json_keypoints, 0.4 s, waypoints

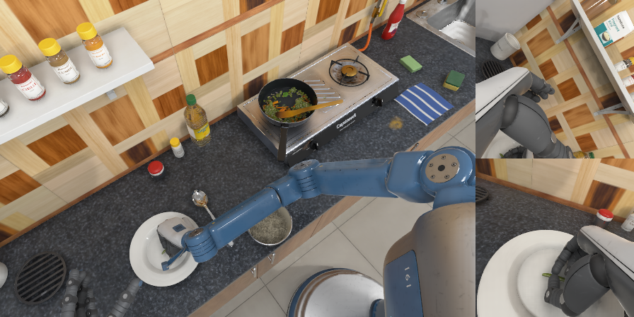R 832 -106 6, 28 25 -93, 70 -72 1, 0, tips 24 53 154, 26 76 156, 9 61 101, -14 57 90, -30 55 81. L 829 68 396, 2 -100 1, -98 -2 19, 136, tips 21 15 175, 30 -148 177, 6 -149 178, -18 -150 173, -40 -147 146. Camera 471 118 1123, 13 -50 -86, -98 -17 -5
{"right": {"points": [798.2, -136.3, 116.9, 824.7, -98.6, 5.6, 838.7, -112.9, 5.9], "thumb": [24.4, 52.7, 154.4], "index": [26.3, 76.2, 156.3], "middle": [9.1, 61.4, 100.5], "ring": [-13.7, 56.9, 90.0], "little": [-29.8, 55.4, 81.0]}, "left": {"points": [827.0, 187.9, 395.0, 752.4, 66.7, 410.7, 905.8, 69.2, 380.8], "thumb": [21.3, 15.4, 175.3], "index": [29.9, -148.4, 177.0], "middle": [5.6, -149.0, 177.9], "ring": [-17.8, -149.9, 172.6], "little": [-39.9, -147.0, 145.9]}}

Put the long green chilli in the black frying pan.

{"right": {"points": [798.0, -135.9, 148.9, 824.5, -98.1, 37.7, 838.6, -112.5, 38.0], "thumb": [24.3, 54.7, 153.4], "index": [26.3, 74.2, 156.2], "middle": [9.2, 62.6, 95.4], "ring": [-14.6, 58.4, 84.9], "little": [-29.4, 56.8, 77.3]}, "left": {"points": [827.0, 188.0, 395.3, 752.3, 66.8, 410.8, 905.7, 69.2, 381.0]}}
